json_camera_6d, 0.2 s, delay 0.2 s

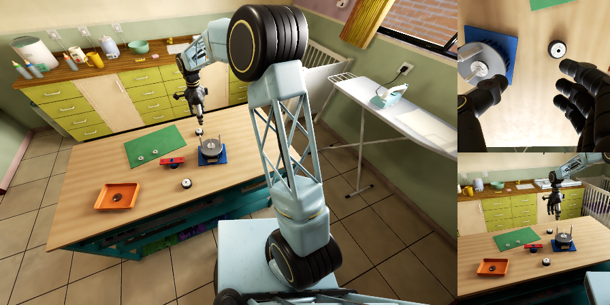R -165 -205 886, 1 61 79, -29 -76 58, 70, tips 0 -50 176, 30 44 178, 0 43 178, -30 44 178. Camera 784, 0 -61 -79
{"arm": {"position": [-0.165, -0.205, 0.886], "rotation": [-0.958, 0.231, -0.170, -0.287, -0.760, 0.583], "gripper": 0.070, "thumb": [0.000, -0.050, 0.176], "index": [0.030, 0.044, 0.178], "middle": [0.000, 0.043, 0.178], "ring": [-0.030, 0.044, 0.178]}}

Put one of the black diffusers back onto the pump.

{"arm": {"position": [-0.182, -0.209, 0.934], "rotation": [-0.971, 0.192, -0.143, -0.240, -0.772, 0.588], "gripper": 0.062, "thumb": [0.000, -0.042, 0.175], "index": [0.030, 0.041, 0.178], "middle": [0.000, 0.040, 0.178], "ring": [-0.030, 0.040, 0.178]}}
